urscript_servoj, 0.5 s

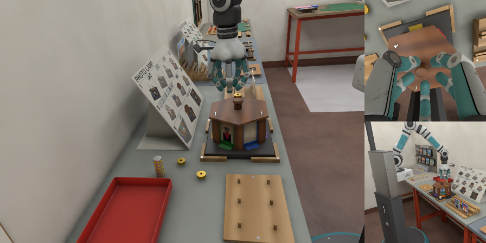R joints 46 23 116 0 41 132, 386 -337 194, 0 1 -100, -100 -2 0, 37, tips 0 -27 146, 25 -8 147, 16 22 147, -16 21 146, -26 -8 147. Torso joints 749. Base. Camera 617 399 502, -8 -87 -48, -98 16 -12
servoj([0.8051, 0.4011, 2.0230, 0.0084, 0.7201, 2.3105])
rq_move(195)
set_thumb([0.000, -0.027, 0.146])
set_index([0.025, -0.008, 0.147])
set_middle([0.016, 0.022, 0.147])
set_ring([-0.016, 0.021, 0.146])
set_little([-0.026, -0.008, 0.147])
set_torso([0.749])
set_base([0.000, 0.000, 0.0000])

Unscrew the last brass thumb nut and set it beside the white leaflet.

servoj([0.9452, 0.4367, 1.9791, 0.0079, 0.7320, 2.8917])
rq_move(194)
set_index([0.026, -0.009, 0.146])
set_ring([-0.016, 0.022, 0.146])
